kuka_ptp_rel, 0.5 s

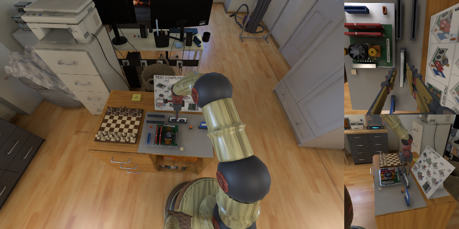R joints -26 28 33 78 0 41 105, 595 273 115, -1 0 -100, 98 18 -1, 30. Torso joints 226. Camera 49 208 964, 54 10 -84, 18 -98 0

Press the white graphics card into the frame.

PTP_REL {A1 0.47, A2 0.78, A3 0.25, A4 -0.44, A5 0.31, A6 -0.75, A7 1.07}
